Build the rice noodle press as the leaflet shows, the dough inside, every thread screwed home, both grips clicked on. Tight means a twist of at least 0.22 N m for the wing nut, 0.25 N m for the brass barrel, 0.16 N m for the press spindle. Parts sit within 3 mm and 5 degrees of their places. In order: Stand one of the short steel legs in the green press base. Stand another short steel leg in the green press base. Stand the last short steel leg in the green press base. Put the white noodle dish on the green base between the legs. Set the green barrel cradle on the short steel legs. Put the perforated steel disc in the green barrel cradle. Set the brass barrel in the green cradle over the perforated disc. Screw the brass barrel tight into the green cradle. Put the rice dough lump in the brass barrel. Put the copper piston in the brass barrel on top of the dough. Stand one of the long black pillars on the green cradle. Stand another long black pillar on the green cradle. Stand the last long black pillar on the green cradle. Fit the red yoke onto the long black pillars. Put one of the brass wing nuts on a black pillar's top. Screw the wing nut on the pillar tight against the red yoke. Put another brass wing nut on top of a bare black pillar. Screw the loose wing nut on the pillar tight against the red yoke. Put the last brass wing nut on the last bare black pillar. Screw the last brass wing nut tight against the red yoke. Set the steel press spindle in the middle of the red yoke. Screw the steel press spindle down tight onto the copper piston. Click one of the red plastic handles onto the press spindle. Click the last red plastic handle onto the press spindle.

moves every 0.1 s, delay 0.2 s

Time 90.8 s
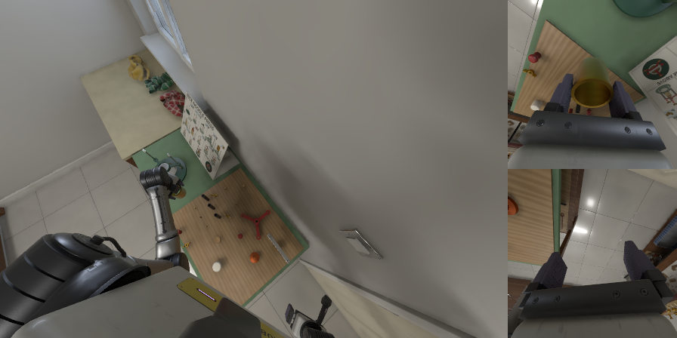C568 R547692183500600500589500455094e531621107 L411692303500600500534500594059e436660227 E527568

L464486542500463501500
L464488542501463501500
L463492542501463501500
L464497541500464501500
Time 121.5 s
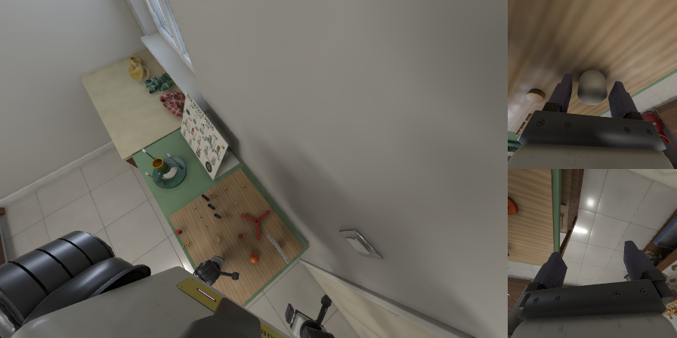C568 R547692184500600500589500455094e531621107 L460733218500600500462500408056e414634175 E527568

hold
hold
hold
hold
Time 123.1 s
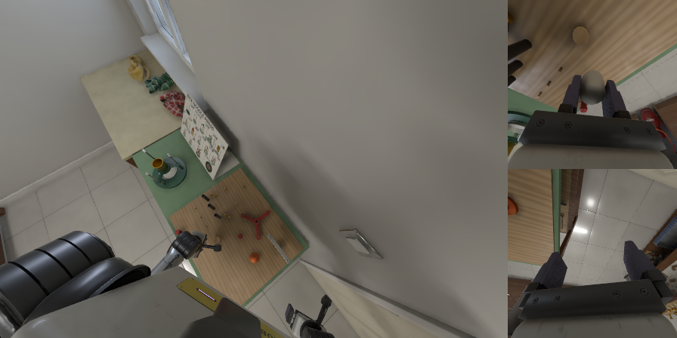C568 R547692184500600500589500455094e531621107 L441715247500600500469500405036e400634184 E527568

L472483543500496500500
L471483543500496500500
L471484542500497500500e484504529
L471484542500497500500e486504529
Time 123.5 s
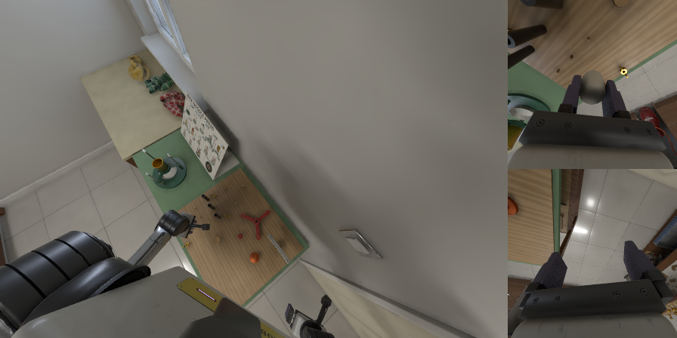C568 R547693184500600500589500455094e531621107 L429707265501600500474500403036e391637195 E527568

L472484542500497500500e486503531
L471483543500497501500e486502532
L471483543500497501500
L471483543500496500500
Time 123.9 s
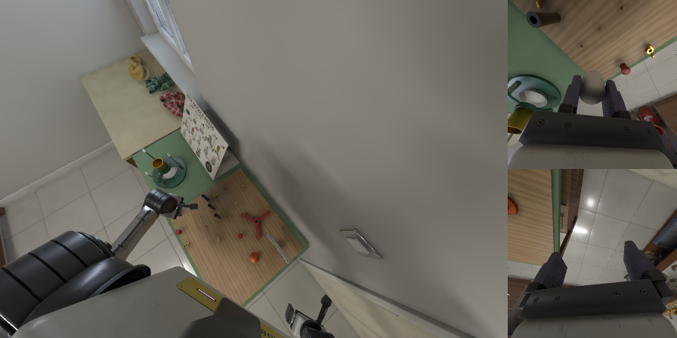C568 R547692184500600500589500455094e531621107 L416700283501600500478500402036e384638208 E527568

L471484543500496500500
L471483543501497500500e491498534
L472483543500497500500e492498534
L472483542500497500500e492496536
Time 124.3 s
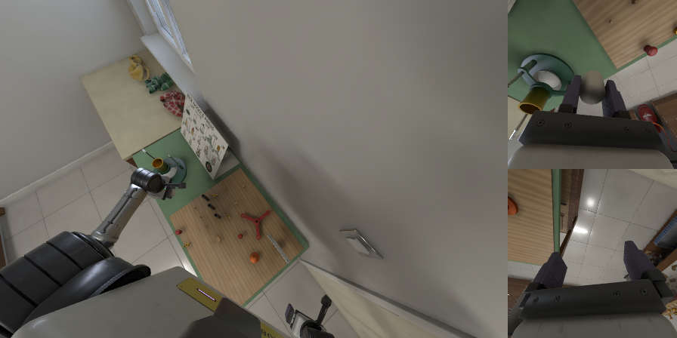C568 R547692184500600500589500455094e531621107 L404693302500600500483500401036e378638223 E527568

L471483542500496501500e493494536
L471483543500496501500
L472486543500497500500
L473497540501497500500
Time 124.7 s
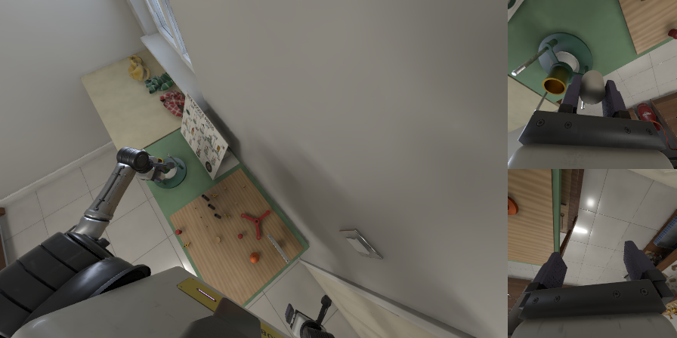C568 R547692183500600500589500455094e531621107 L391686320500600500489500401036e375636238 E527568

L475509536501497500500
L482518527500498500500
L488520519500498501500
L493517511
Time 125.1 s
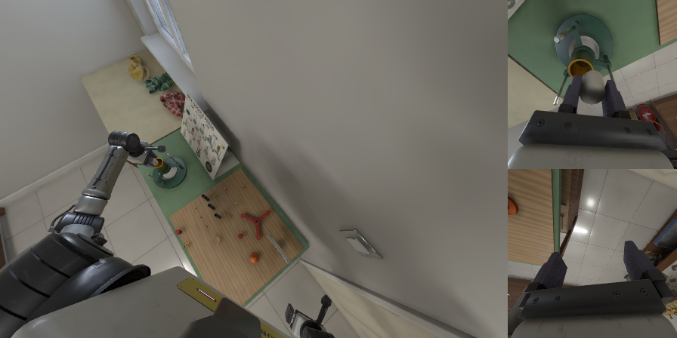C568 R547692184500600500589500455094e531621107 L380686337501600500493500400036e374633254 E527568

L496511505
L498506502
hold
hold
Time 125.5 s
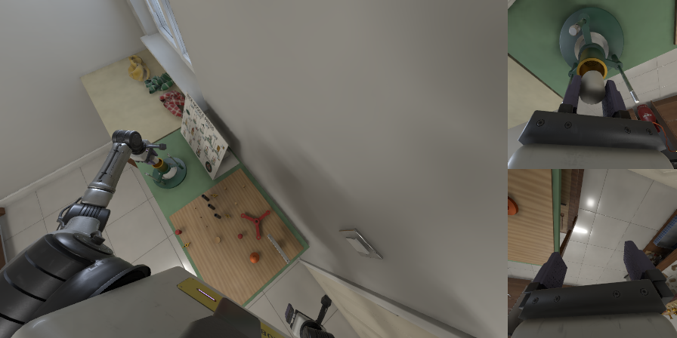C568 R547692184500600500589500455094e531621107 L377692341500600500495500400036e376633260 E527568

hold
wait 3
L500506500
L501512500500500499500
L501513500
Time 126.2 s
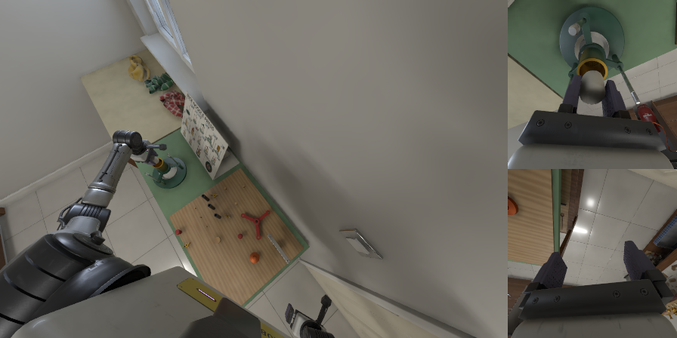C568 R547692184500600500589500455094e531621107 L377693341500600500494500400036e377633260 E527568

L500510500
L500510500
L500511500
L500511500
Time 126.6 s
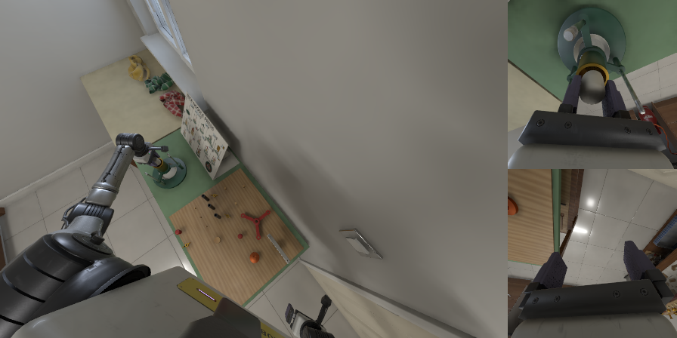C568 R547692184500600500589500455094e531621107 L377697341501600500494500400036e378635261 E527568

L500509500
hold
hold
hold
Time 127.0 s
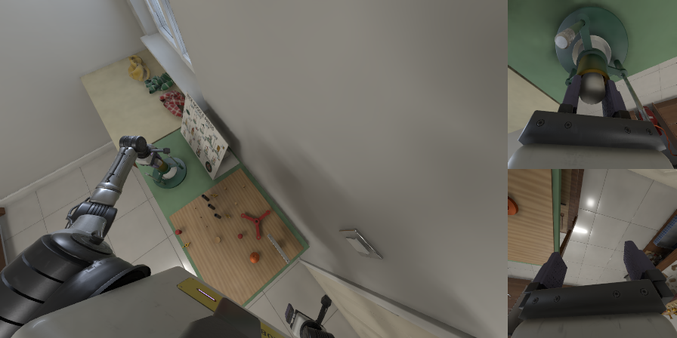C568 R547692184500600500589500455094e531621107 L377702341501600500494500400036e380636262 E527568

L500500500500499500516
hold
L500500500500500500500
hold
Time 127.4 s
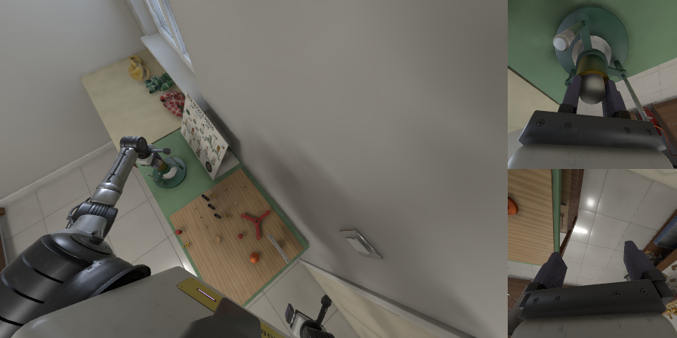C568 R547692184500600500589500455094e531621107 L377702341501600500495500400036e380636262 E527568

hold
hold
hold
hold
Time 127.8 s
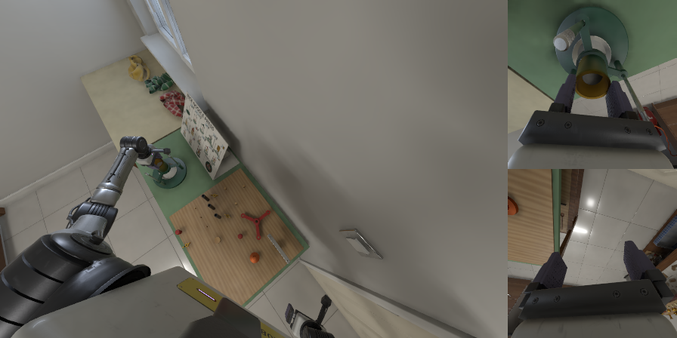C568 R547692184500600500589500455094e531621107 L377702341501600500495500400052e380636262 E527568

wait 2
L500489500e499500498
L501477500
L503464499
L508459495500501500484
L523470485500502500500
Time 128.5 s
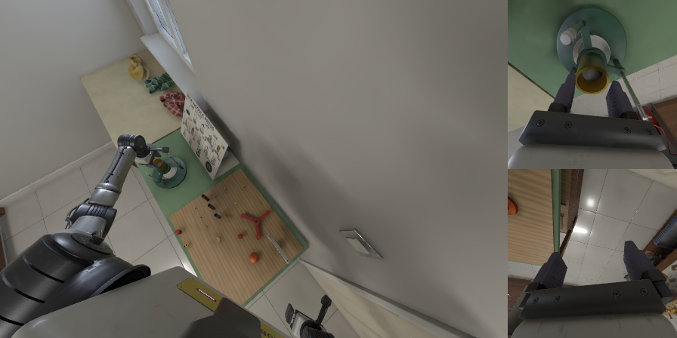C568 R547692184500600500589500455094e531621108 L377698341501600500495500400052e379635261 E527568

L538487475500503500500
L546501470499503500500e508514476
L547506470499503500500
L546509471500503499500
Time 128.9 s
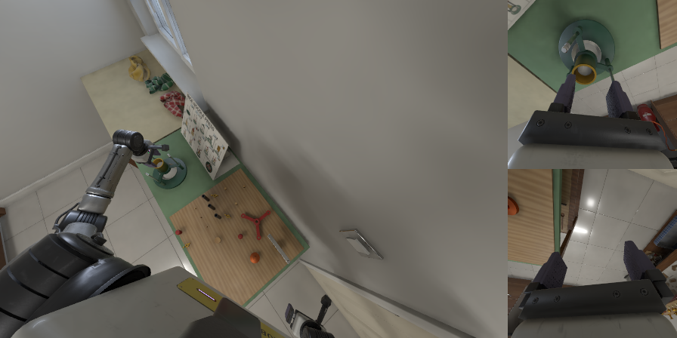C568 R547693184500600500589500455094e531621107 L386685335500600501492501400048e375634254 E527568

L545511471500503499500
L545513470499503500500e515514481
L545513470499503500500e517514482
L545513470500503499500e517513482
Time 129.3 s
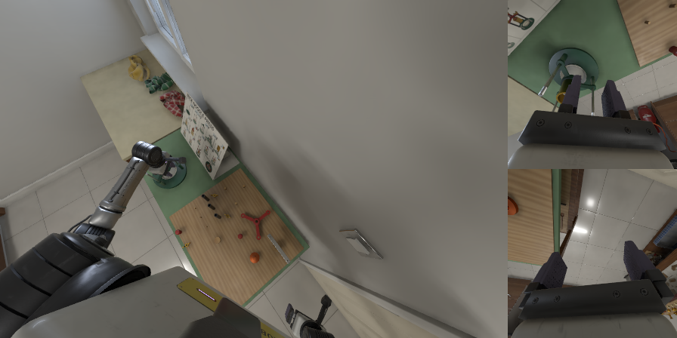C568 R547692184500600500589500455094e531621107 L406688322500600501488501401036e380640245 E527568

L543513470500503500500e517512482
L542513469500504500500e517511482
L542512467500504500500e517510481
L541512466500503500500e518509481
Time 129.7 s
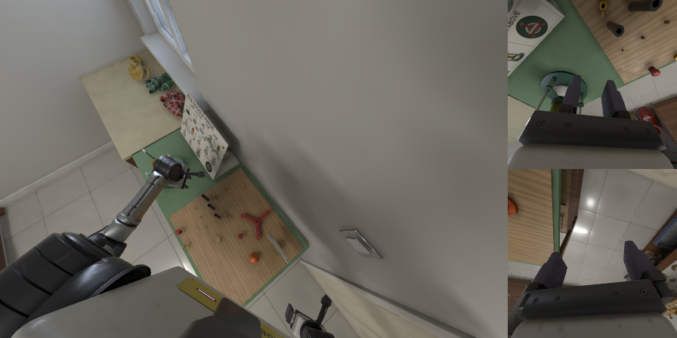C568 R547692184500600500589500455094e531621108 L425694310500600500484500401036e387646237 E527568

L540513465500503500500e519509480
L540513465500503499500
L538512464500503499500
L537512462500503500500
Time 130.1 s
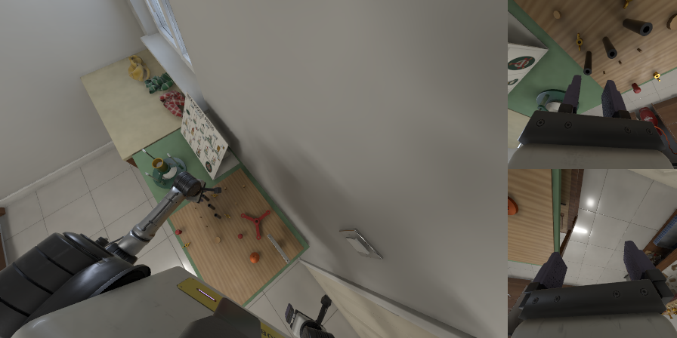C568 R547692184500600500589500455094e531621108 L443699295500600500478500402036e395650229 E527568

L536513461500503500500e520504477
L536513460500503500500e521504476
L535512459499503500500e519502477
L534512460500503500500e519501479
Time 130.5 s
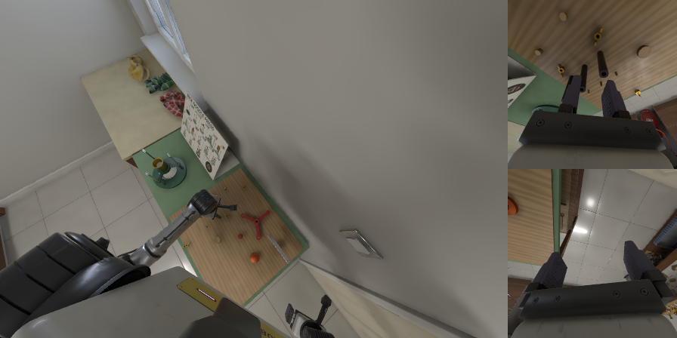C568 R547692184500600500589500455094e531621107 L459705279500600501474501403036e403652220 E527568

L534512460500503500500e519500479
L534513459500503500500e520500480
L534513460500504500500e520500480
L533513460500504500500
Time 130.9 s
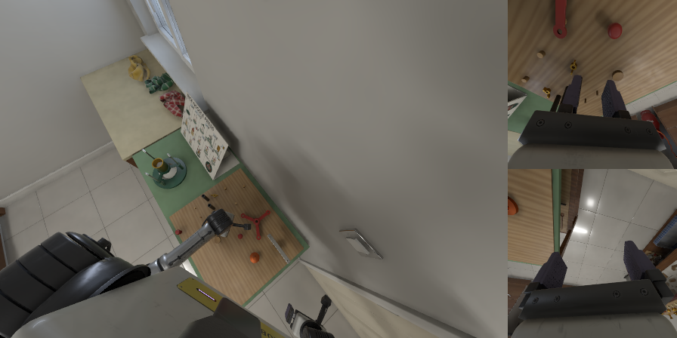C568 R547692184500600500589500455094e531621108 L474710262500600500470500405036e412653210 E527568

L534513460500503500500
L533512461500503500500
L530511464
L525510470500502499500
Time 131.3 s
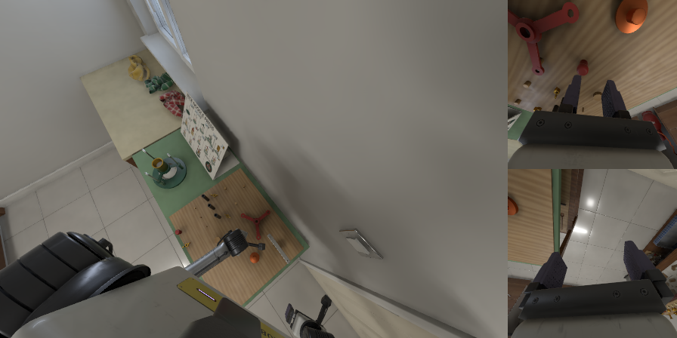C568 R547692184500600500589500455094e531621107 L489716245499600501465500406036e421653203 E527568

L520508476499502499500
L514505484
L508503491500501500500
L504501495
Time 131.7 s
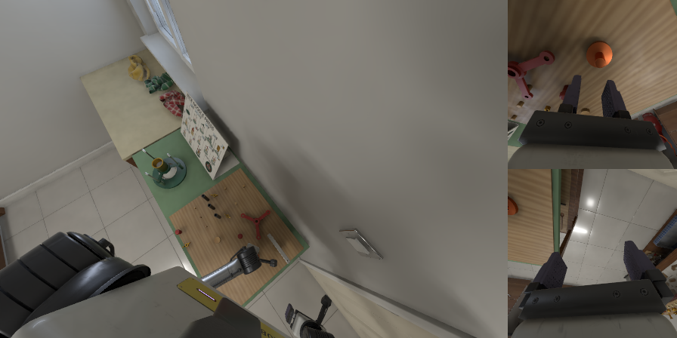C568 R547692184500600500589500455094e531621107 L500720231500600500462500408036e429652198 E527568

hold
hold
hold
hold
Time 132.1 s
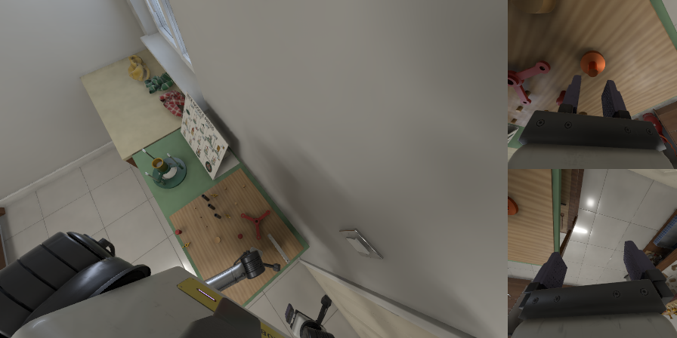C568 R547692184500600500589500455094e531621107 L503721228500600500461500408036e431652198 E527568

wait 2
L503508499
L507515498
L507519499
L503519500
L500515500
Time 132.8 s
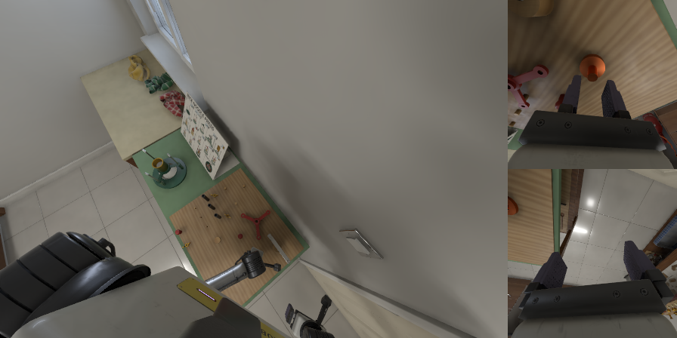C568 R547692184500600500589500455094e531621107 L504724228500600500461500408036e432652198 E527568

L500509500
L501504499
hold
hold
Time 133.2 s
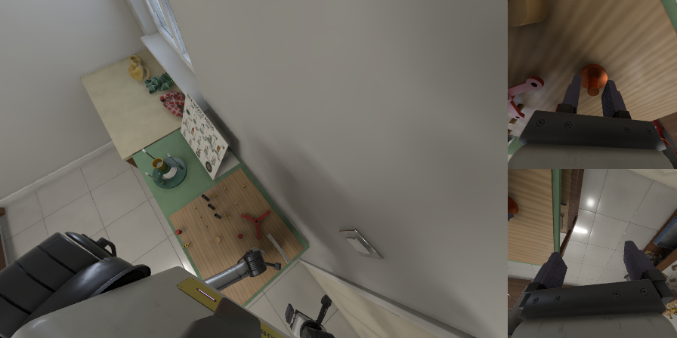C568 R547692184500600500589500455094e531621107 L505731228500600500461500408036e434653201 E527568

L500500500500500500474
hold
hold
hold
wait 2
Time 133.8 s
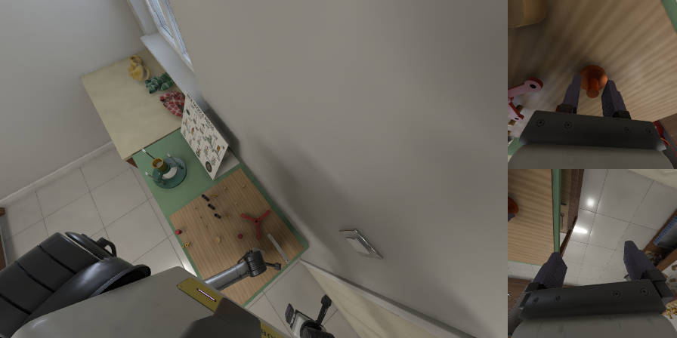C568 R547692184500600500589500455094e531621107 L505731228500600500461500408032e434653201 E527568

hold
hold
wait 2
L498489501
L495478504500499500500e493496491
